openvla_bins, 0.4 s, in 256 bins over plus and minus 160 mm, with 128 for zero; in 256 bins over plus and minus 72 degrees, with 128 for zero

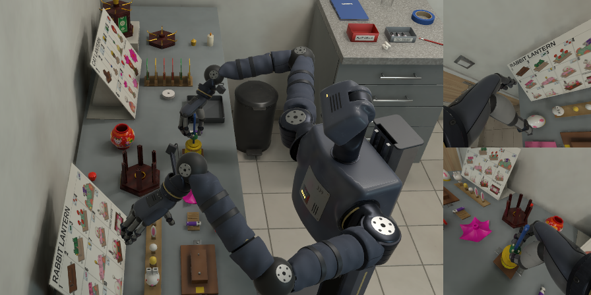R -99 -51 1973, 9 92 38, -92 22 -33, 19, tips 15 30 124, 24 63 125, 6 66 125, -10 43 56, -22 42 51. L -183 201 1368, -6 73 68, 93 -20 30, 96, tips 15 12 123, 21 -106 124, 4 -106 125, -13 -107 122, -28 -104 102. Base. Camera 1429, 6 -73 -68

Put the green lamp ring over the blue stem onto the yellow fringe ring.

127 143 141 128 128 128 12 128 129 127 128 129 128 128 128 127 128 128 128 128 128 128 128 128 128 128 128 128 255 128 128 128 128 128 128 128 128 128 128 128 128 128 128 128 128 128 128
